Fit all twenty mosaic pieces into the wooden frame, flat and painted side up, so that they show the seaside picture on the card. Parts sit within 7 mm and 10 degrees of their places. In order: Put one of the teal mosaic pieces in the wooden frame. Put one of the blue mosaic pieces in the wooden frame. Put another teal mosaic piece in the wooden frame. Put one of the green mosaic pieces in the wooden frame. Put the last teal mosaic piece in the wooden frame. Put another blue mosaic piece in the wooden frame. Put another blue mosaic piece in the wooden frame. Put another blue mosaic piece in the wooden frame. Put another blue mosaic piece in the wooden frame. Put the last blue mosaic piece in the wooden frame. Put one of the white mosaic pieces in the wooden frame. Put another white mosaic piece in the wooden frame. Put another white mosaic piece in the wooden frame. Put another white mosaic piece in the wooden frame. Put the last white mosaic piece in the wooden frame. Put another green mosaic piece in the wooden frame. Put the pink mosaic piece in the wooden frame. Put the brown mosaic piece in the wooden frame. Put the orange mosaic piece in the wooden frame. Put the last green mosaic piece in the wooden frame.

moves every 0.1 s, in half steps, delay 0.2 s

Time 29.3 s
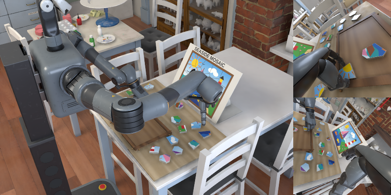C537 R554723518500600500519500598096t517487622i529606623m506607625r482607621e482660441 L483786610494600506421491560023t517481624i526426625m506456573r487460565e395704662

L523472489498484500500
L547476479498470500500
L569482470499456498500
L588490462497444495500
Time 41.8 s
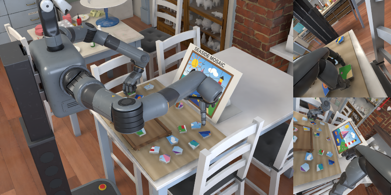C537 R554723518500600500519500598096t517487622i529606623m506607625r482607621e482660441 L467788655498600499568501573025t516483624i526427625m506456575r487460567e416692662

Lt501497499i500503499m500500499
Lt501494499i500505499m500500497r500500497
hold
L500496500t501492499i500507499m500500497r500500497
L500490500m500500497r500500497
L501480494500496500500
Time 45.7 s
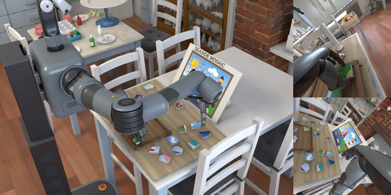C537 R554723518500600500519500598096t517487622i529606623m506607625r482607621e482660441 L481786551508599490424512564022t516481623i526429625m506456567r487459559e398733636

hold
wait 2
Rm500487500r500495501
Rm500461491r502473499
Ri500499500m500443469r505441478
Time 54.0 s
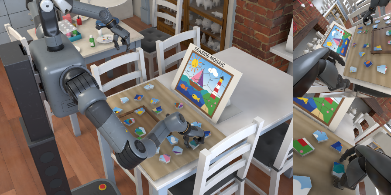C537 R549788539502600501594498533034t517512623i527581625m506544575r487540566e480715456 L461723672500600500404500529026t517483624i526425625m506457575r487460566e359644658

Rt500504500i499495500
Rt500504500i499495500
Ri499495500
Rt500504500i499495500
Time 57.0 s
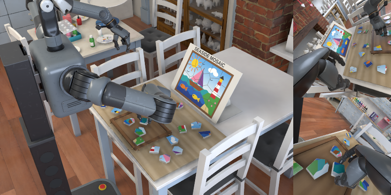C537 R488780581499600501422499563023t517518623i526571625m506544566r487542559e509692489 L461723672500600500404500529026t517483624i526425625m506457575r487460566e359644658

R429504550500430500500
R438508542500438500500
R456510528500456500500e475508574
R473510516500474500500
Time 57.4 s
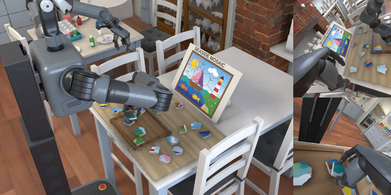C537 R473780592499600500401500517023t517518623i526571625m506544566r487542559e507698513 L461723672500600500404500529026t517483624i526425625m506457575r487460566e359644658

R490506508500488498500
hold
hold
hold
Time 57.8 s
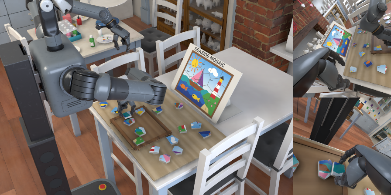C537 R465782597500600499401500487023t517518623i526571625m506544566r487542559e502700525 L461723672500600500404500529026t517483624i526425625m506457575r487460566e359644658

R497502503
R495504505
R495504503
R496506501
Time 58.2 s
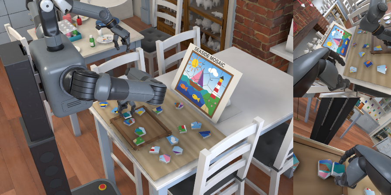C537 R465782597500600499401500487023t517518623i526571625m506544566r487542559e502700525 L461723672500600500404500529026t517483624i526425625m506457575r487460566e359644658

R498510501
R500514500
R500514500
R500512500
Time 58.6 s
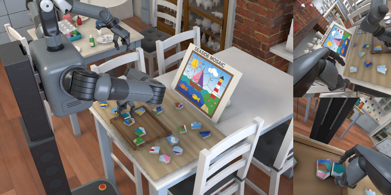C537 R464783598500600499401500487023t517518623i526571625m506544566r487542559e501701526 L461723672500600500404500529026t517483624i526425625m506457575r487460566e359644658

R500508500
hold
hold
hold
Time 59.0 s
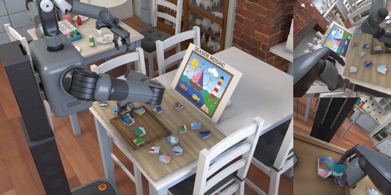C537 R464786598500600499401500487023t517518623i526571625m506544566r487542559e500702527 L461723672500600500404500529026t517483624i526425625m506457575r487460566e359644658

Rt500504500i500497500
Rt500499500i500499500
Ri500501500
Rt500498500i500501500
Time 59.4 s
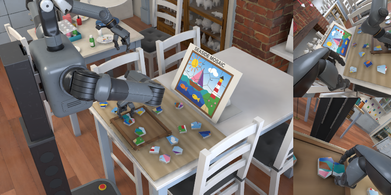C537 R464787598500600499401500487023t516518624i526572625m506544566r487542559e500702527 L461723672500600500404500529026t517483624i526425625m506457575r487460566e359644658

Rt500498500i500502500
Rt500497500i500503500
Rt501494500i501508500m500500503r500499503
Rm500500506r500499505
Rm500500506r500499505
Rt500499500i500502500m500500505r500500504
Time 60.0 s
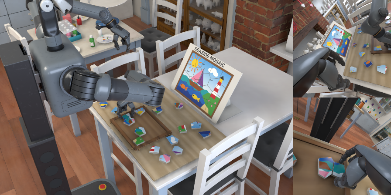C537 R464787598500600499401500487030t516514624i526576625m506544567r487541560e500702526 L461723672500600500404500529026t517483624i526425625m506457575r487460566e359644658

Ri500501500m500500503r500500503
Ri500501500
Rm500500501
hold
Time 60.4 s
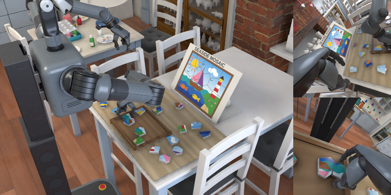C537 R464787598500600499401500487035t517511624i527581625m506544574r487540566e500702526 L461723672500600500404500529026t517483624i526425625m506457575r487460566e359644658

hold
R500498500
R500492500
R500484500
R498478501500504500500
R494472507500512500500
R485472517500524502500
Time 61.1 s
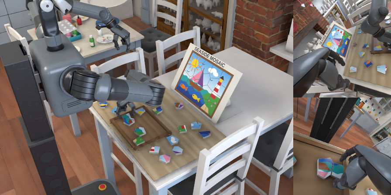C537 R464785598500600499401500487036t517511624i527582625m506544575r487540566e501701526 L461723672500600500404500529026t517483624i526425625m506457575r487460566e359644658

R476474529500540502500e508490492
R468482537500554502500e508490492
R462492544500564500500
R460504544502566500500
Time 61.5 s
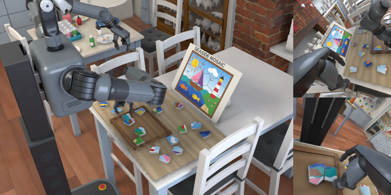C537 R461779602499600499400499505036t517511624i527582625m506544575r487540566e503699524 L461723672500600500404500529026t517483624i526425625m506457575r487460566e359644658

R463510540501560502500
R469514531501548502500
R478512521504532501500
R489508512504516501500
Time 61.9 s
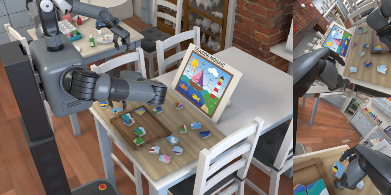C537 R453779611499600499413499550036t517511624i527582625m506544575r487540566e503700524 L461723672500600500404500529026t517483624i526425625m506457575r487460566e359644658

R495504503502506500500
hold
hold
hold
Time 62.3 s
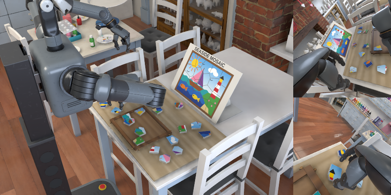C537 R450781614498600501422498563036t517511624i527582625m506544575r487540566e502702523 L461723672500600500404500529026t517483624i526425625m506457575r487460566e359644658

R502508500
R503514503499502498500
R501522502
R502526500
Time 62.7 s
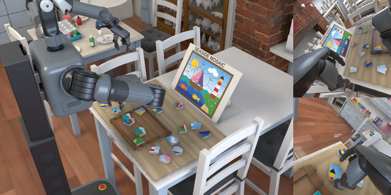C537 R450782614498600501422498563036t517511624i527582625m506544575r487540566e502703523 L461723672500600500404500529026t517483624i526425625m506457575r487460566e359644658

R500524500
R500520500
R500512500
hold
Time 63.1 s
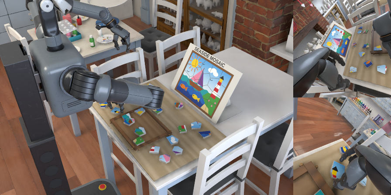C537 R450787615499600500423499564036t517511624i527582625m506544575r487540566e500705524 L461723672500600500404500529026t517483624i526425625m506457575r487460566e359644658

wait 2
Rt500505500i500495500
hold
Ri500495500
Rt500503500i500495500
